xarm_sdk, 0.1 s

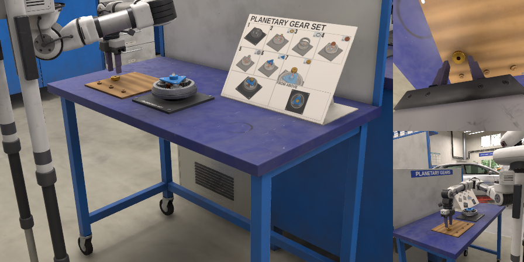R 562 205 54, 1 0 -100, 12 -99 0, 44. Base. Camera -322 -1540 549, 54 75 -37, 80 -60 -4
arm.set_servo_cartesian([562.0, 205.5, 53.7, 179.9, -0.4, 7.2])
arm.set_gripper_position(337)
base.move(0.0, 0.0, 0.0)

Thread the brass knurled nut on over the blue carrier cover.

arm.set_servo_cartesian([562.4, 204.8, 36.0, 179.9, -0.4, 7.2])
base.move(0.0, -0.1, 0.0)
